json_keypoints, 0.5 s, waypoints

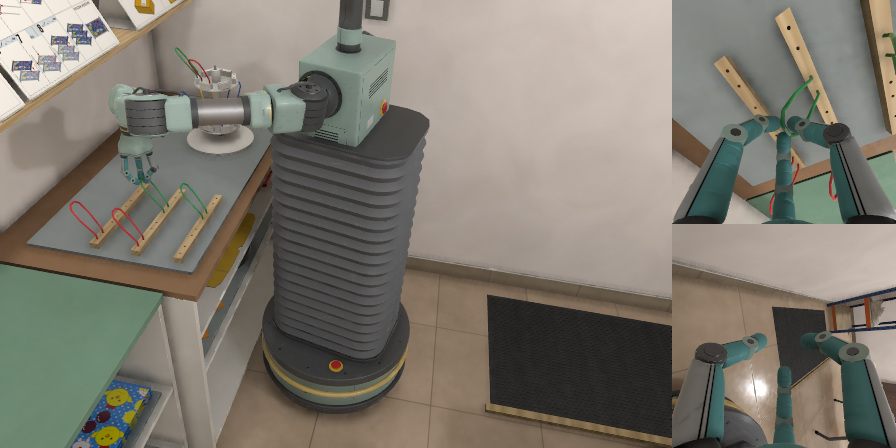R -90 -394 469, -63 -53 -57, -78 42 47, 45, tips 0 -31 147, 27 15 146, -27 16 147. L 514 310 890, 0 0 -100, -98 -21 0, 11, tips 0 13 147, 11 -6 147, -12 -7 147. Base. Camera -494 1366 1781, 29 -75 -60, -92 -39 5
{"right": {"points": [-14.4, -330.3, 537.0, -64.0, -407.8, 453.3, -115.0, -380.4, 483.9], "thumb": [0.0, -30.6, 147.0], "index": [26.7, 15.3, 146.4], "middle": [-26.5, 15.8, 146.9]}, "left": {"points": [514.0, 310.6, 1009.8, 499.1, 307.0, 889.8, 529.1, 313.4, 889.8], "thumb": [0.0, 13.2, 146.6], "index": [11.3, -6.4, 147.0], "middle": [-11.9, -7.1, 146.8]}, "base": [0.0, 0.0, 0.000]}

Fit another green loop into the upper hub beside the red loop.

{"right": {"points": [-14.4, -330.1, 537.1, -64.1, -407.6, 453.5, -115.0, -380.3, 484.0], "index": [26.4, 15.6, 146.0], "middle": [-27.0, 16.1, 146.5]}, "left": {"points": [511.1, 309.6, 1020.4, 501.4, 307.1, 900.4, 521.0, 311.3, 900.4], "thumb": [0.0, 9.3, 146.1], "index": [5.7, -3.6, 146.1], "middle": [-4.8, -2.7, 146.4]}}
